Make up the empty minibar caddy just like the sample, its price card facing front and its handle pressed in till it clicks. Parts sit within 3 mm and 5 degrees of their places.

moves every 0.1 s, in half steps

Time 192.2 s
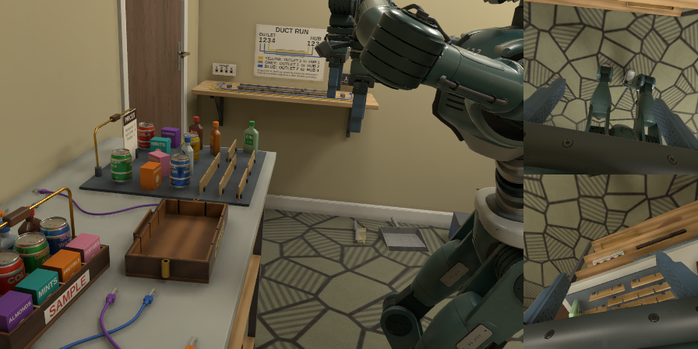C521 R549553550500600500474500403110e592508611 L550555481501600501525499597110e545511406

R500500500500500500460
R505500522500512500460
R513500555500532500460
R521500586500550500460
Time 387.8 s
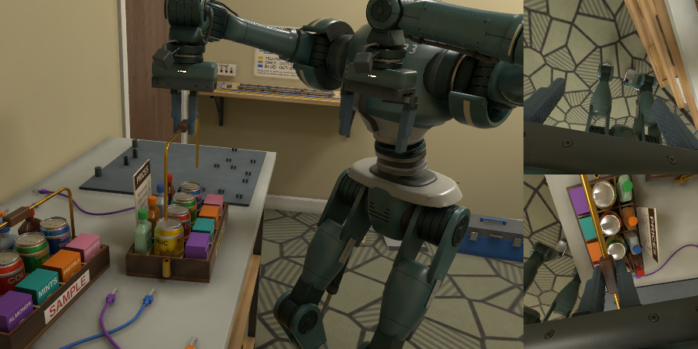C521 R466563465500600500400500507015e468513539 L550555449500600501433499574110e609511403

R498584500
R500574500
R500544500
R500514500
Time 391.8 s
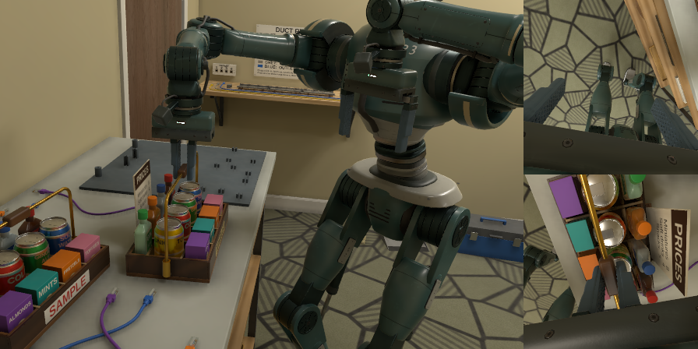C521 R466583465501600501400500507015e466522539 L550555449500600501433499574110e609511403

R500488500
hold
hold
R500508500
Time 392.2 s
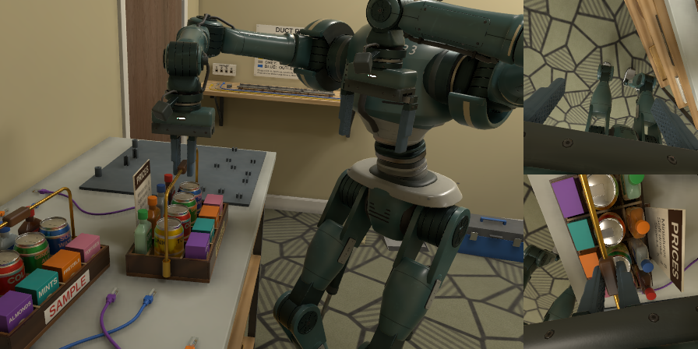C521 R466582465501600501400501507015e466521540 L550555449500600501433499574110e609511403

R500518500
R500524500
R500522500
R500522500
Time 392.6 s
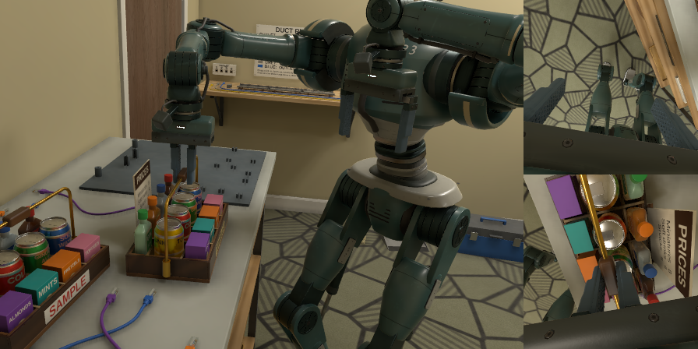C521 R466586465501600501400501507015e466523539 L550555449500600501433499574110e609511403

R500524500
R500526500
R500532500
R500534502
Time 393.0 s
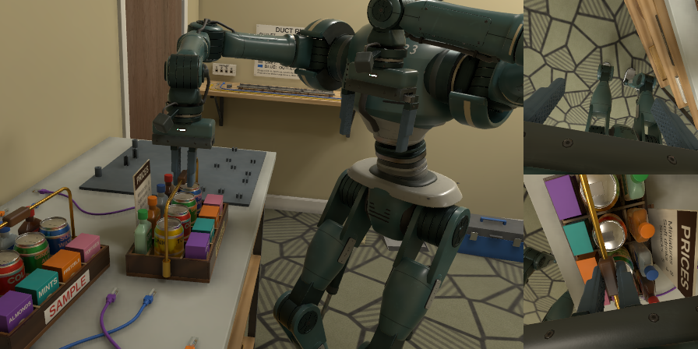C521 R466587465500600500400500507016e466524539 L550554449499600501433499574110e609511403

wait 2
R500518502
R500506502
R500494500
R500486500
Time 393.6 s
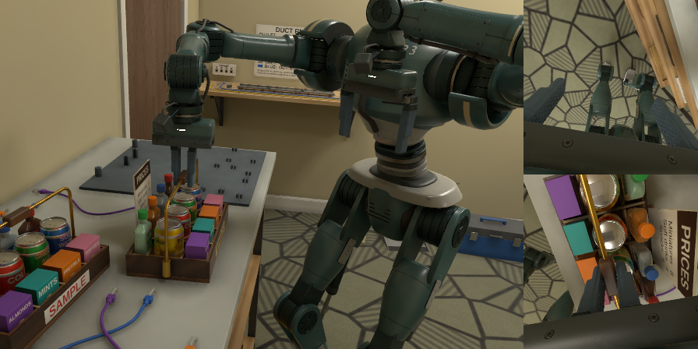C521 R466587465500600500400500507015e466524539 L550555449500600501433499574110e609511403

hold
hold
R500486500
hold
hold
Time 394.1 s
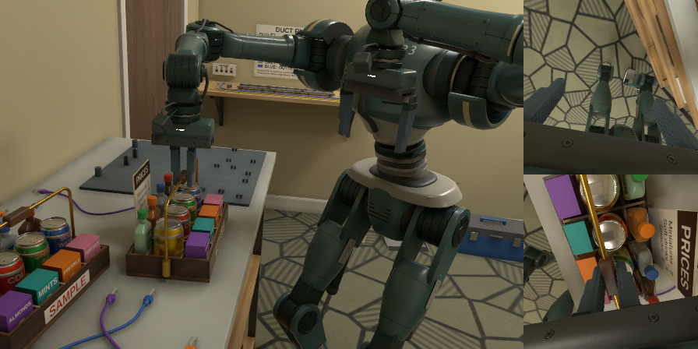C521 R466587465501600501400501507015e466524539 L550555449500600501433499574110e609511403

R502492500
R502498500500500502510
R502500500500500500508
hold
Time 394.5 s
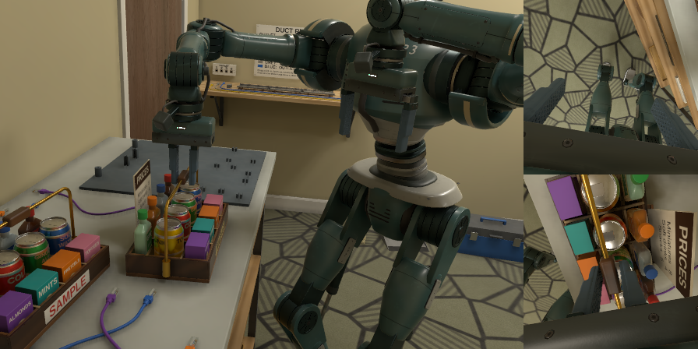C521 R466586465500600500400500507023e466524539 L550554449500600501433499574110e609511403

hold
R500498502
R500464502
R500426500
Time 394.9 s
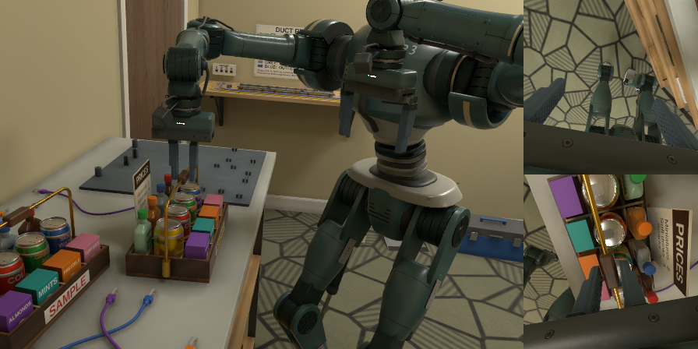C521 R466582465501600501400501507023e466523539 L550555449500600501433499574110e609511403

R503394496
R510386487500498500536
R530408454
R548444423
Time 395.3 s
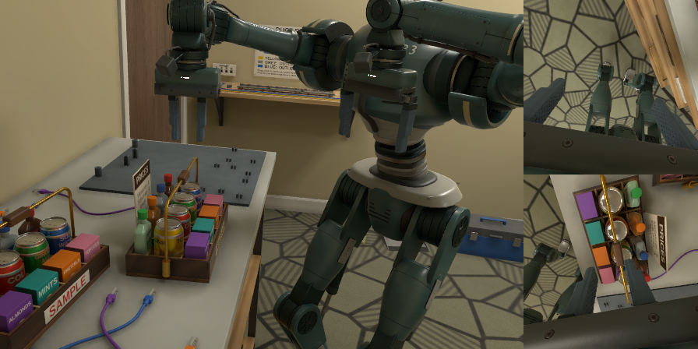C521 R470561459501600500400501506040e469513535 L550555449500600501433499574110e609511403

R553476414
R543492428
R525500458
R508500485
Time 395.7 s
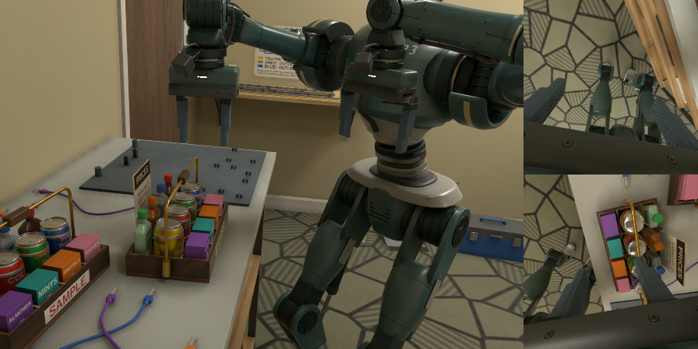C521 R477559446501600501400501506059e478512521 L550555449500600501433499574110e609511403

R500500498
hold
hold
hold
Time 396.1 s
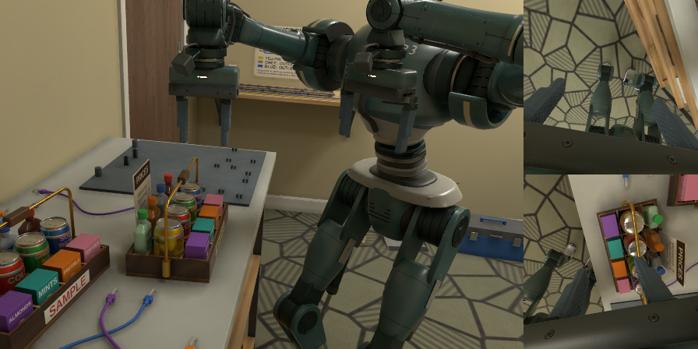C521 R477559446501600501400501506059e478512520 L550555449500600501433499574110e609511403

hold
hold
hold
hold
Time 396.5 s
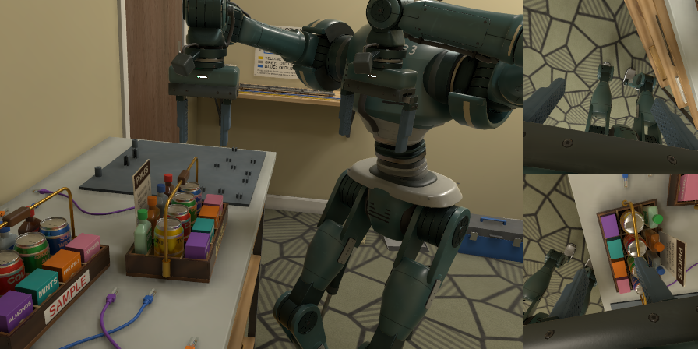C521 R477559446501600500400501506059e478512521 L550555449500600501433499574110e609511403

done
